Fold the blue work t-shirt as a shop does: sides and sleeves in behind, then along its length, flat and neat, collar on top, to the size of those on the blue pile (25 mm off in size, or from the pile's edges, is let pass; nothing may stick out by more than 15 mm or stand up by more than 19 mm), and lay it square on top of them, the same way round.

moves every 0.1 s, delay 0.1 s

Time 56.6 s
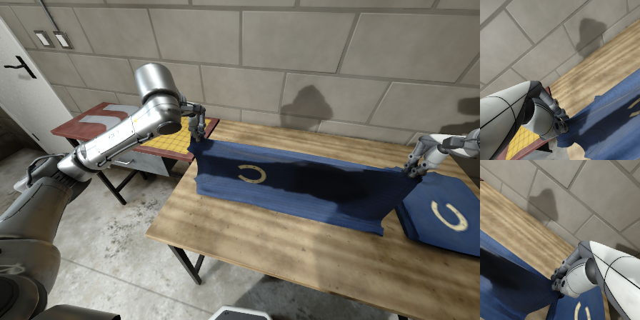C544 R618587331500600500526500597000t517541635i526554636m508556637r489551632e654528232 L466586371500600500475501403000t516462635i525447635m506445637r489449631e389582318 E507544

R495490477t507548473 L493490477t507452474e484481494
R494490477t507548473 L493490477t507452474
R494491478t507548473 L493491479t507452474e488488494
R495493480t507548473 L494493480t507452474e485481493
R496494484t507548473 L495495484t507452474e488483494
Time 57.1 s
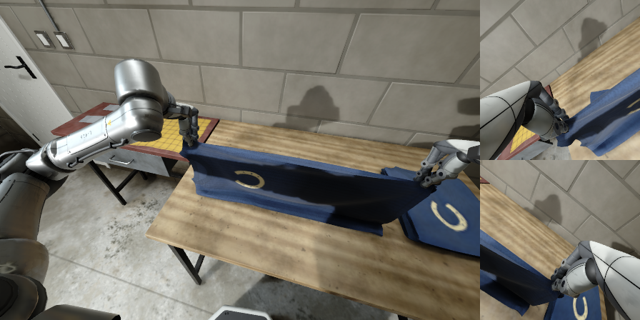C544 R615582320500600500526500597000t517541635i526554636m508556637r489551632e650516221 L463582360500600501475501403000t516462635i525447635m506445637r489449631e381574314 E507544

R498496488t507548473 L496496489t507452474e493490496
R499498493t507548473 L497498494t507452474
Rt507548473 Lt507452474
Rt507548473 L499499499t507452474
Rt507548473 Lt507452474
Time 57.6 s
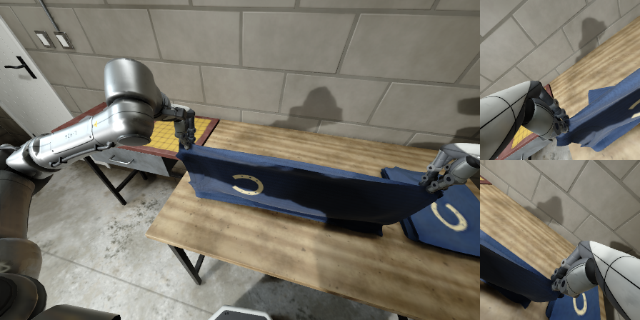C544 R614581316500600500526500597000t517541635i526554636m508556637r489551632e647510216 L462581356500600500475500403000t516462635i525447635m506445637r489449631e378569312 E507544

Rt507547473 Lt507452474
Rt507547473 Lt507452474
Rt507548473 Lt507452474
Rt507548473 Lt507452474
Rt507548473 Lt507452474
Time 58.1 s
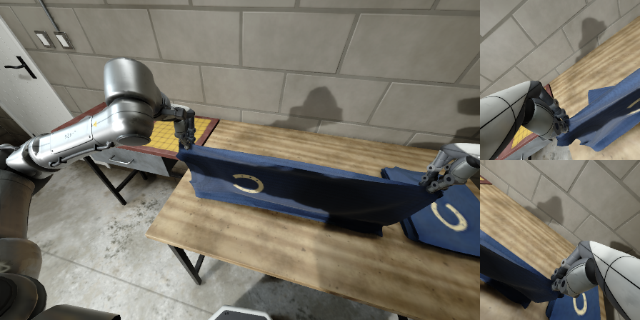C544 R614581316500600500526500597000t517541635i526554636m508556637r489551632e647510216 L462581356500600500475500403000t516462635i525447635m506445637r489449631e378569312 E507544

Rt507548473 Lt507452474
Rt507548473 Lt507452474
Rt507548473 Lt507452474
Rt507547473 Lt507452474
Rt507547473 Lt507452474
Rt507548473 Lt507452474
Rt507548473 Lt507452474
Rt507548473 Lt507452474
Rt507548473 L499500500t507452474
R501501500t507548473 L499501501t507452474
R501503502t507547473 L500503502t507452474
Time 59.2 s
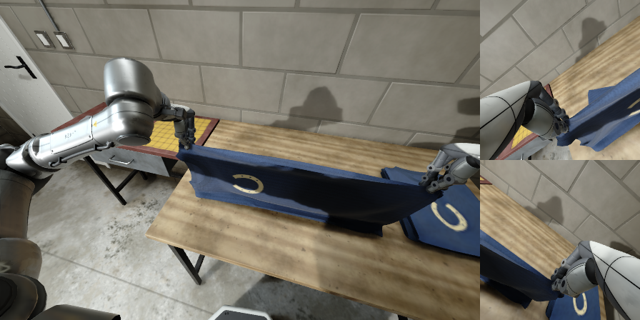C544 R614581316500600500526501597000t517541635i526554636m508556637r489551632e647510216 L462581356500600500475500403000t516462635i525447635m506445637r489449631e377569312 E507544

R501506504t507547473 L500506505t507452474
R502509506t507548473 L500509507t507452474
R503510508t507548473 L501511509t507452474
R503511510t507548473 L502511510t507452474
R503511511t507547473 L502511511t507452474
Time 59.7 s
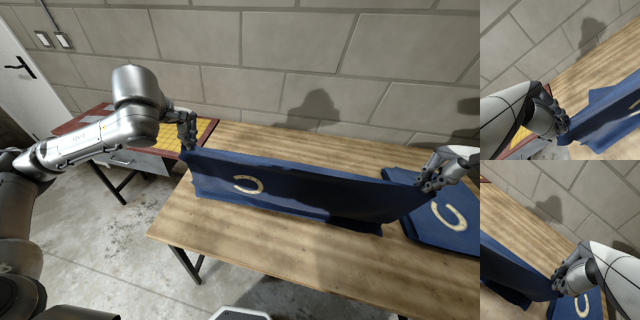C544 R615585319500600499526501597000t517541635i526554636m508556637r489551632e649514220 L463585359500600500475500403000t516462635i525447635m506445637r489449631e378572312 E507544

R504510511t507547473 L502511511t507452474
R504510511t507548473 L502510512t507452474
R504510512t507548473 L502510512t507452474
R503510512t507548473 L502510512t507452474
R504510512t507547473 L502510512t507452474
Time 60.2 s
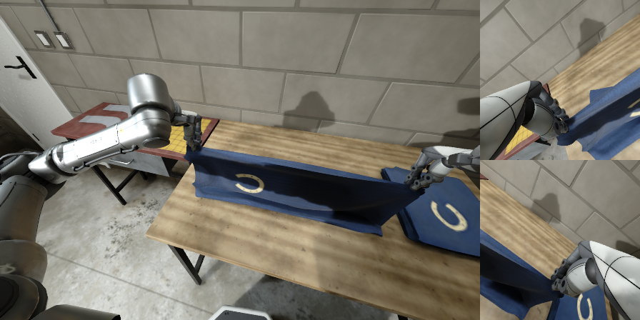C544 R617591325499600499526501597000t517541635i526554636m508556637r489551632e653523226 L465590365500600500475500403000t516462635i525447635m506445637r489449631e381575313 E507544

R503510511t507547473 L502510512t507452474
R503511510t507548473 L502511511t507452474
R503511510t507548473 L502512511500500500500t507452474
R503512510499500500500t507548473 L502512511499500500500t507452474
R503512510t507547473 L502512511499500500500t507452474
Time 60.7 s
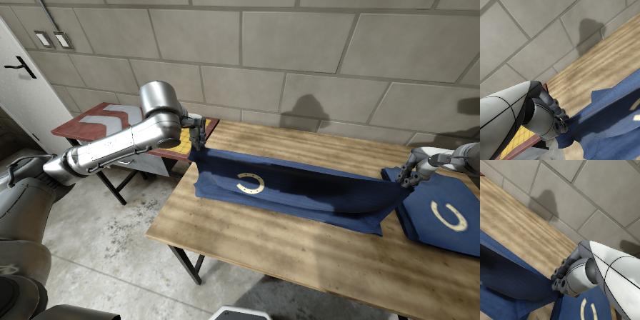C544 R618596331499600499526501597000t517541635i526554636m508556637r489551632e655531232 L466596371500600499475499403000t516462635i525447635m506445637r489449631e383579314 E507544

R503512510499500500500t507547473 L502512510499500500500t507452474
R503512510499500500500t507548473 L501512510499500500500t507452474
R503512510498500500500t507548473 L501513510498500501500t507452474
R503512510498500500500t507548473 L501513510498500501500t507452474
R502513510498500500500t507547473 L502513510498500500500t507452474
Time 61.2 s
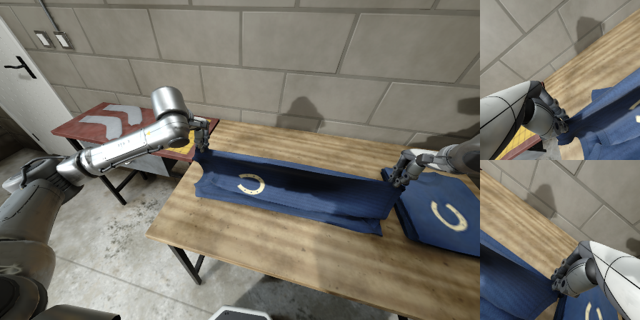C544 R620603337499600496526504596000t517541635i526554636m508556637r489551632e656538238 L468603376499600496475496403000t516462635i525447635m506445637r489449631e386582316 E507544

R502513509498499500500t507547473 L502513510498500500500t507452474
R503513508497499500500t507548473 L501513509498500501500t507452474
R502512507497500500500t507548473 L501512508498500501500t507452474
R502510507498501500500t507547473 L501511507498500500500t507452474
R501507505499500500500t507547473 L500508505498500500500t507452474
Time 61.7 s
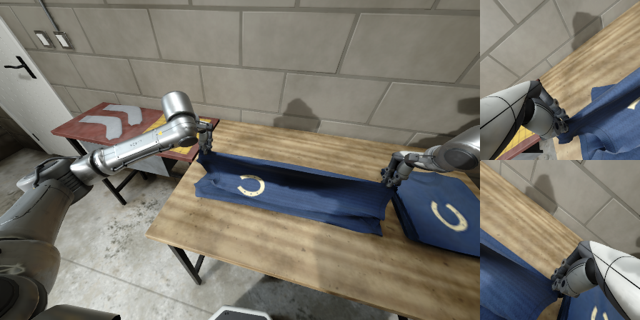C544 R621610341498600491525509596000t517541635i526554636m508556637r489551632e656546244 L469610381498600492475491403000t516462635i525447635m506445637r489449631e390584317 E507544

R501505503499500500500t507547473 L499506503t507452474
Rt507548473 Lt507452474
R500500500500500500500t507548473 L499501500t507452474
Rt507547473 Lt507452474
Rt507547473 Lt507452474
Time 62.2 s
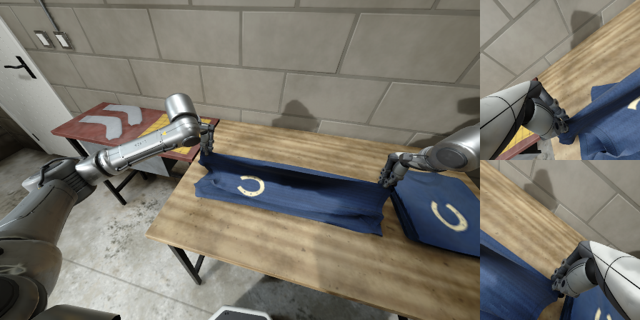C544 R621613343497599490526511596000t517541635i526554636m508556637r489551632e655548246 L469612383498599490475490404000t516462635i525447635m506445637r489449631e391585318 E507544

Rt507547473 Lt507452474
Rt507547473 Lt507452474
Rt507547473 Lt507452474
Rt507547473 Lt507452474
Rt507547473 Lt507452474
R501500500t507547473 L499501502t507452474
R501501502t507547473 L500502503499500501500t507452474
R502504505499500500500t507547473 L501504506t507452474
R502506508498500500500t507547473 L501506508499500500500t507452474
R502507510498500500500t507547473 L501508510498500500500t507452474
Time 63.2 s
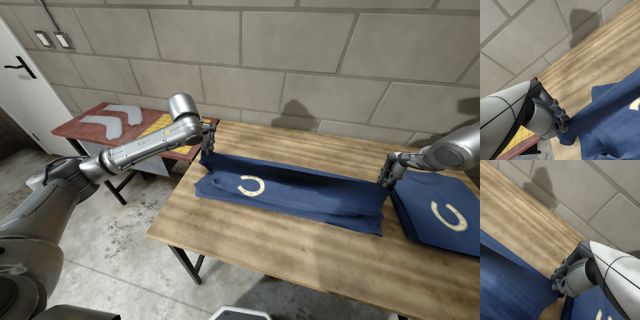C544 R622614345497599489526512596000t517541635i526554636m508556637r489551632e655549248 L470614385497599489475488404000t516462635i525447635m506445637r489449631e392585319 E507544

R503507511t507547473 L501509512t507452474
R504508512499500500500t507547473 L502508513499500500500t507452474
R504508512t507547473 L503508513t507452474
R503507512t507547473 L502508513t507452474
R503507512t507547473 L502508513t507452474
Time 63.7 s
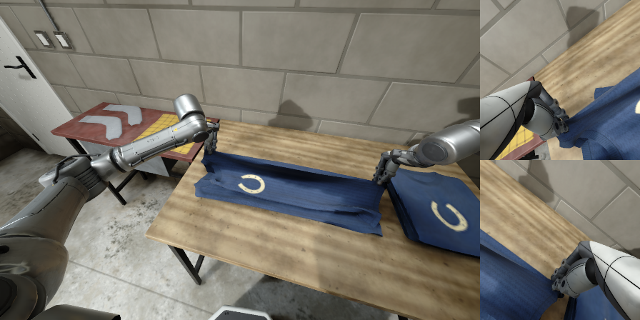C544 R624619351496599486525515596000t517541635i526554636m508556637r489551632e654555254 L471618391497599486475486404000t516462635i525447635m506445637r489449631e397586321 E507544

R503506513t507547473 L502507513t507452474
R503506513t507547473 L502507513t507452474
R503507513t507547473 L502507513t507452474
R504507512t507547473 L503507514t507452474
R503507512t507547473 L502507513t507452474
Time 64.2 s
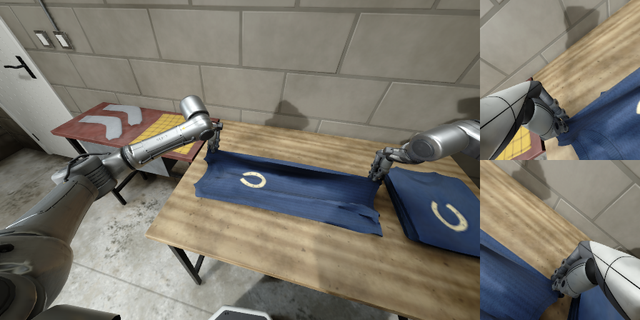C544 R625623358496599486525515596000t517541635i526554636m508556637r489551632e652559259 L473622398497599486475486404000t516462635i525447635m506445637r489449631e401587323 E507544

R503507512t507547473 L502508512t507452474
R503508511t507547473 L502510512t507452474
R503509510t507547473 L501511511t507452474
R503510510t507547473 L502511511t507452474
R502511510t507547473 L502511510t507452474
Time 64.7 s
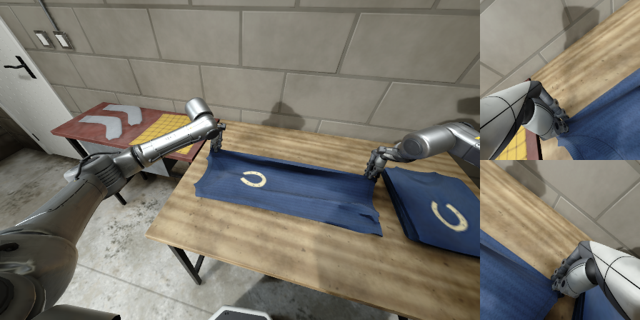C544 R627628365496599486525515596000t517541635i526554636m508556637r489551632e649563264 L475627404497599486475486404000t516462635i525447635m506445637r489449631e406588325 E507544

R502511509t507547473 L501511510t507452474
R502511509t507547473 L502512510t507452474
R502510509t507547473 L502512509t507452474
R501511509t507547473 L502512509501500500500t507452474
R500510508502500499500t507547473 L503510508502500500500t507452474
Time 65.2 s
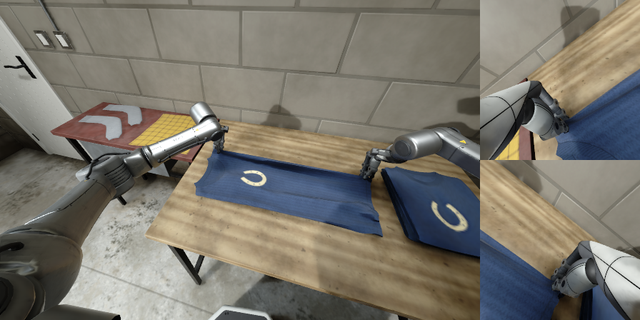C544 R628634370496599486525515596000t517541635i526554636m508556637r489551632e647568269 L477634410497599486475486404000t516462635i525447635m506445637r489449631e411589326 E507544

R499509507503500499500t507547473 L503509506503500500500t507452474
R499506505503500499500t507548473 L501507504t507452474
R499504503t507548473 L501505502502500499500t507452474
R499502501t507548473 L500502501t507452474
Rt507547473 Lt507452474
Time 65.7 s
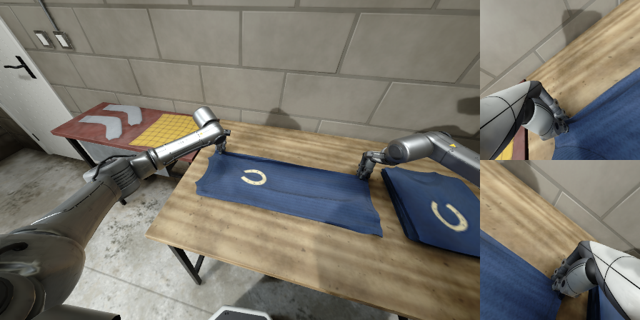C544 R628638374497599489525511596000t517541635i526554636m508556637r489551632e645571271 L478638413497599489475489404000t516462635i525447635m506445637r489449631e414591327 E507544

Rt507547473 L499500499t507452474
Rt507548473 Lt507452474
Rt507548473 Lt507452474
R500499500t507547473 L499500501t507452474
R500500502t507547473 L500500502t507452474
R500500503t507547473 L500500503t507452474
R501500503t507548473 L500500503t507452474
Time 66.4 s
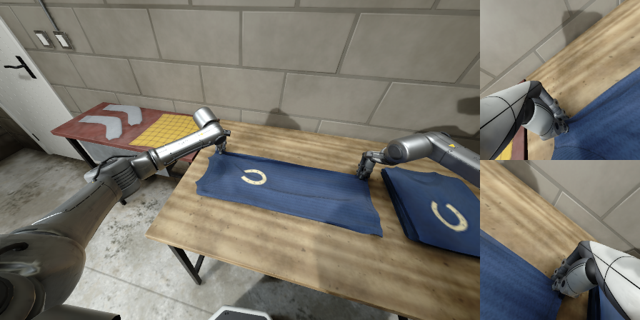C544 R628639374497599489525511596000t517541635i526554636m508556637r489551632e645571272 L479638414497599489475489404000t516462635i525447635m506445637r489449631e415592327 E507544

R501500503t507547473 L499500503t507452474
R501500503t507547473 L499500503t507452474
Rt507547473 L499500502t507452474
Rt507547473 Lt507452474
Rt507547473 Lt507452474
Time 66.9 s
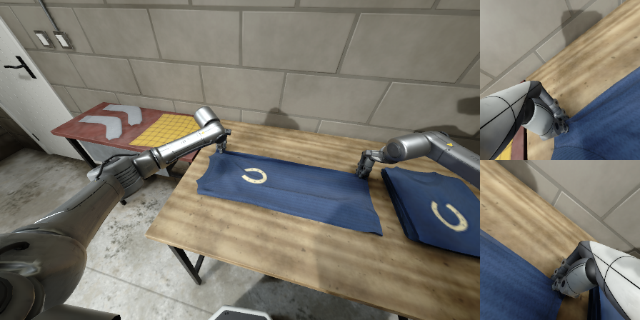C544 R629639376497599489526511596000t517541635i526554636m508556637r489551632e644571273 L479639415498599489475489404000t516462635i525447635m506445637r489449631e417591327 E507544

Rt507547473 Lt507452474
Rt507547473 Lt507452474
Rt507547473 Lt507452474
Rt506544476i493477488m497485491r500502500 L499499499t506456477i493523488m499515491r500498500
R499499500t502524489i498495497m498498495r500509501 Lt502475490i497507496m500502496r499490501
R499498500t499496498i500514501m499514500r500523502 L500498499t499502498i500486501m500485499r500477502
Rt497483499i501520500m499517499r500523500 L500498500t498514500i500479501m500479499r500477500
R499497500t496478500i499519498m499518499 L500498501t497518500i499478500m500480499
R499497501i498513499m499510499 L500498501t498514500i499486499m500490499
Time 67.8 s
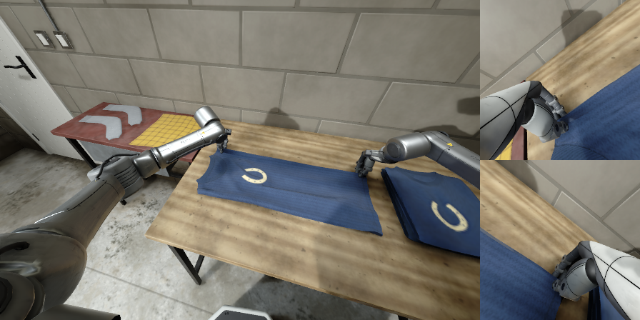C544 R629639376497599489526511596012t517539633i526566636m507568636r489571633e644571273 L479638415497599490475489404014t516463634i525435636m506432636r489429633e417591327 E507544

R499497502t499495501i499504500 L500497501t499504500i500496499m500498500
R499497502m500500501 L499497501
R499497502t500502500m500499500 L500498502t500499500
R500498502 L500498502t500499500
R500497503501500500500 L500498502
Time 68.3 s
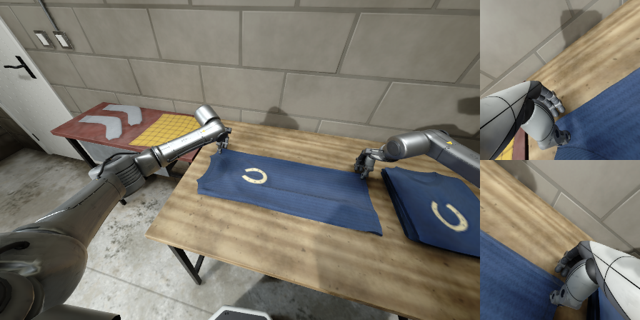C544 R629638377497599489525511596037t514524635i525577636m506577636r489577632e643571274 L479638417497599490475489404037t514476634i525423635m506423635r489423631e418590328 E507544

R500496503502500499500 L500497502502500500500
R499495502502500499500 L500496503503500499500
R500494502502500499500 L500494503
R500492503503500499500 L500492503502500499500e501495503
R500489503 L500490502503500499500
